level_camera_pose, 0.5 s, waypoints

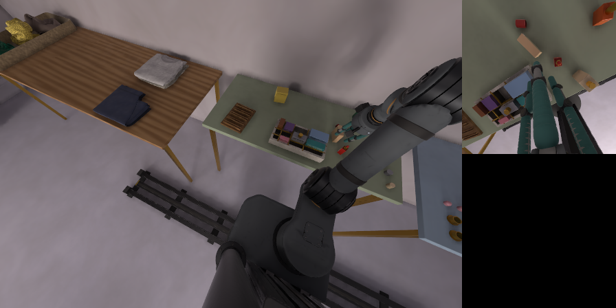R 553 624 431, 13 95 28, 95 -4 -30, 45. Base. Camera 753, 0 89 46, 100 0 0
R638656358513595528595496470045 B500500500

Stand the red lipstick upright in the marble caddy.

R645660351504599510594493534045 B500501500
